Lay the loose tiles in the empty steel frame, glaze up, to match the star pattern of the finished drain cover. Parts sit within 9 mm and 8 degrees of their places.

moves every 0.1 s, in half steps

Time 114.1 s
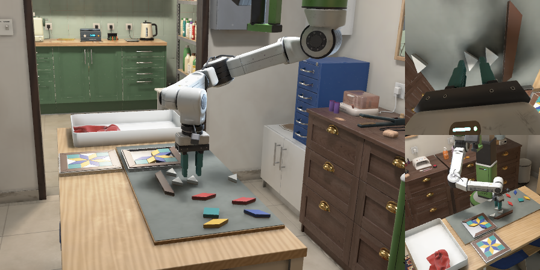C516 R496625590500600499404500473033e520558669

R500514500
R500524500502500499490
R500522500
R500512500
hold
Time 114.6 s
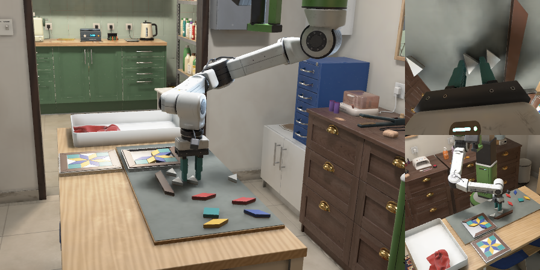C516 R496629590500600500404500473031e520560668

hold
hold
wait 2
R502486499
R501470502
R495468515
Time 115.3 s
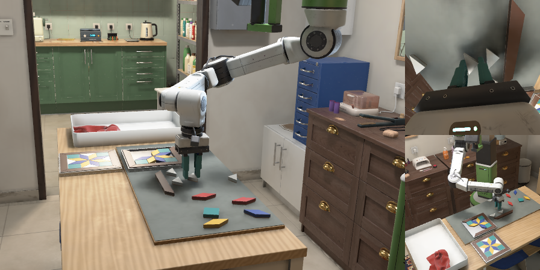C516 R496627590500600500404500473027e520558669

R488476530
R481482550
R475488568
R471494583
R467500591e535492561
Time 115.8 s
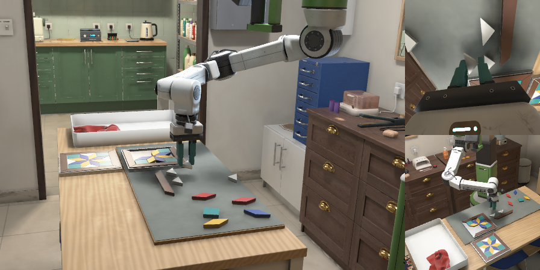C516 R492621603500600500404500473027e524554681

R464502594
R464502594
R464500594
R466502593501502502500
R469506584
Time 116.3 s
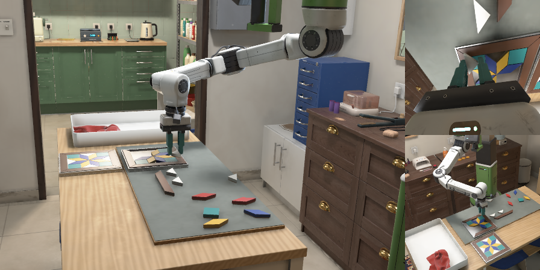C516 R482621631500600500404500474027e534551694

R473510573
R480514553
R488516535
R494514517
R497508508
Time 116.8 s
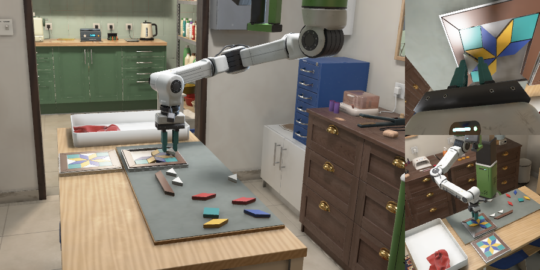C516 R477624644500600500403500474027e538551698

hold
hold
hold
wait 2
R500504500499500498500
R499508498
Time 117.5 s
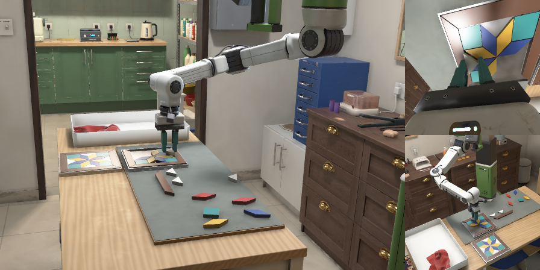C516 R477624644500600500403500474027e538551698

R499512498
R500512500
R501512502
R500510500
R500508500
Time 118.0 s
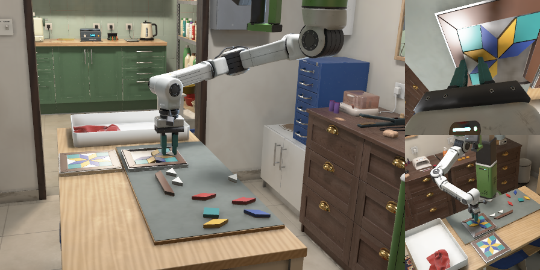C516 R477627644500600500403500474027e537553698

hold
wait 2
R502500499500500500510
R502500499500500500506
R500502500
hold
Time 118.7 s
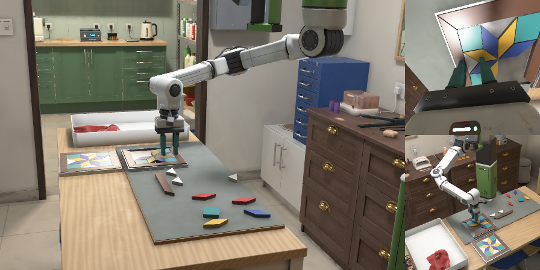C516 R477627644500600500403500474033e538553698

hold
hold
R500496500
R500484500
R501480493500500500503
R504488477
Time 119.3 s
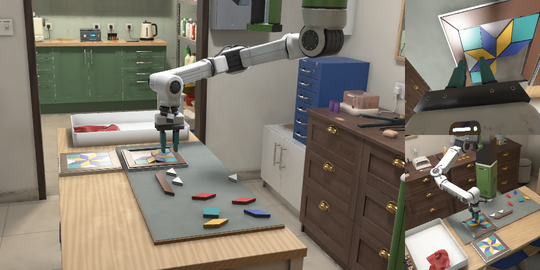C516 R477624643500600500403500474033e537551698

R506494457e484504483
R509496436
R512500418
R514502406
R516502401
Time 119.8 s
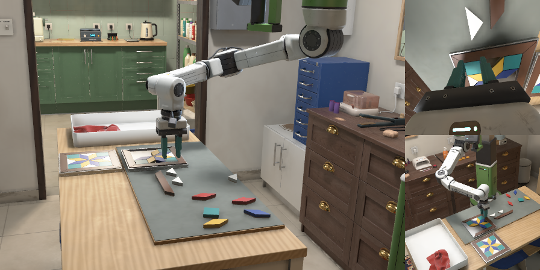C516 R480623623500600500403500474036e530553689

R516502399
R516502399
R514502400
R514502406498498501500
R513506415
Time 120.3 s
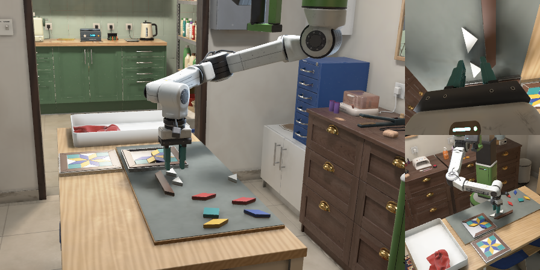C516 R483623598500600500404500473036e520554672

R512510433e482510449
R507512454500500500500
R504510473
R501506487
hold
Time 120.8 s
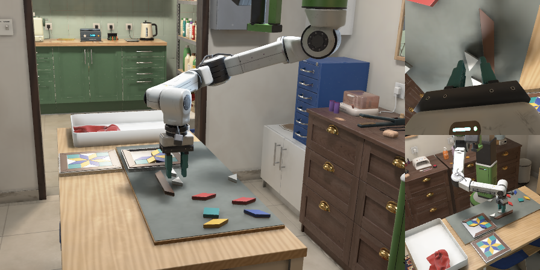C516 R485625587500600500404500473036e516556663

hold
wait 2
R500514500
R500526500501500502488
R500524500
R500512500500500500500
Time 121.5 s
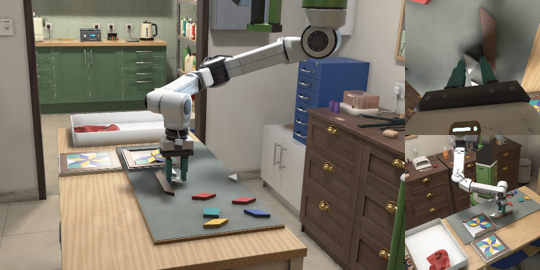C516 R485628587499600500404499473035e517558662

hold
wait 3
R502504499500500500496
hold
hold
R503488501
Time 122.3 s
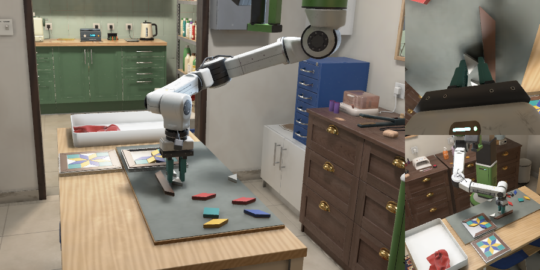C516 R485629587499600500404499473027e517558662

R501472502500502500500
R497468508500510500500
R492474518500520500500
R485480532499536498500
R480488542499548498500
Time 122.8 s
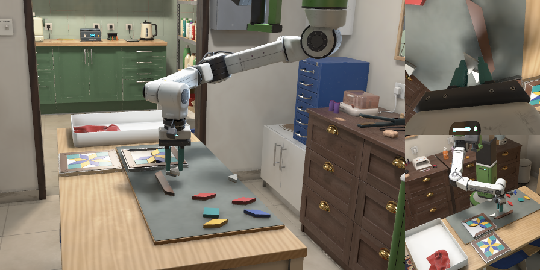C516 R483622591500600500401500488027e517555666

R477494550502558499500
R475498555502564499500e518506534
R474500558500568500500e520510535
R472502560501568502500e520508533
R472502559501566502500
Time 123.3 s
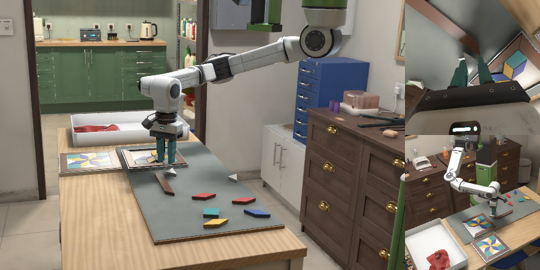C516 R476620608500600500414500552027e522557675

R474502558500566500500
R474502558500568500500
R474502558500566500500
R476506553502560499500
R479510545502552499500
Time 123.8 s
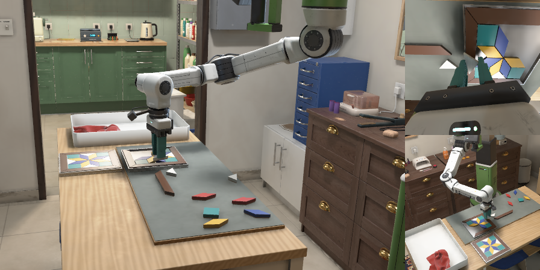C516 R469621623500600500459500591027e526558681

R485514532501538502500
R491516521501524502500
R496514510500512500500
hold
R500502500500502500500
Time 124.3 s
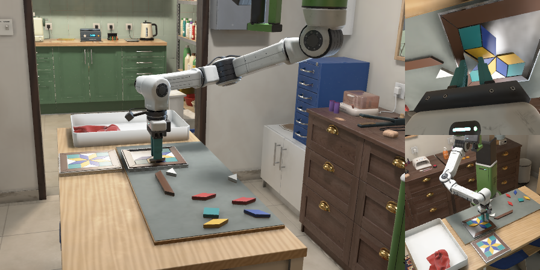C516 R467624627500600500474500597027e528560682

hold
R500502500
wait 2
R500504500
R500508500
R499512498
